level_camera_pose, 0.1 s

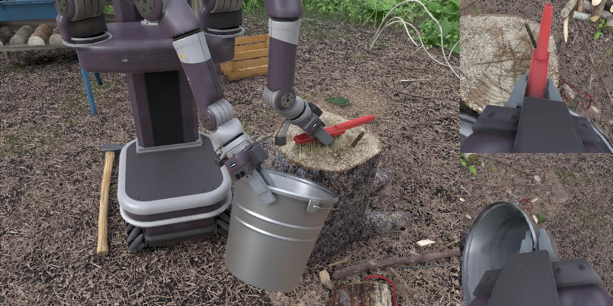R 94 528 589, 56 69 -47, -55 -12 -83, 14. L 266 522 839, 64 71 29, 42 0 -91, 40. Camera 1024, 0 57 82, 100 0 0
R524632397556569453445488417014 L566631460564571529542500409040

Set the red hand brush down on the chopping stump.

R524632398557569455445491417000 L566630460564571529542500409030
